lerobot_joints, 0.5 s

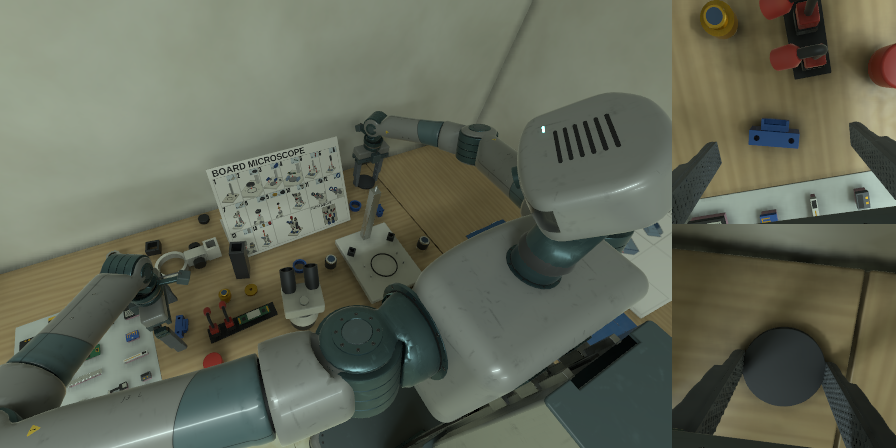R joints 74 25 -91 54 -98 76 -148, 760 -258 15, 0 0 -100, -3 -100 0, 77. L joints 73 82 -94 111 83 -69 -62, 449 510 67, 0 -6 -100, -100 3 -1, 128. Torso joints 755. Base. Camera -17 361 909, 54 -35 -77, -46 -88 8
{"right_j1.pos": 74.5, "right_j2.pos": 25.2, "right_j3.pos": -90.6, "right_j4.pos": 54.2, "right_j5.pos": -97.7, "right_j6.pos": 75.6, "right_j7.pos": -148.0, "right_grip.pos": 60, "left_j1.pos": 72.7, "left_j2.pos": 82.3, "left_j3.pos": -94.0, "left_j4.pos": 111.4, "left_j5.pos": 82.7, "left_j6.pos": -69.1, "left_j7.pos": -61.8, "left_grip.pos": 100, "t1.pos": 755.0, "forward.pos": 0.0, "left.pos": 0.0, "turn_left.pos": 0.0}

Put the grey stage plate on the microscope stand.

{"right_j1.pos": 74.5, "right_j2.pos": 25.2, "right_j3.pos": -90.6, "right_j4.pos": 54.2, "right_j5.pos": -97.7, "right_j6.pos": 75.6, "right_j7.pos": -148.0, "right_grip.pos": 53, "left_j1.pos": 79.5, "left_j2.pos": 79.3, "left_j3.pos": -103.2, "left_j4.pos": 109.6, "left_j5.pos": 80.1, "left_j6.pos": -68.3, "left_j7.pos": -70.9, "left_grip.pos": 100, "t1.pos": 755.1, "forward.pos": -0.2, "left.pos": 0.1, "turn_left.pos": 0.0}
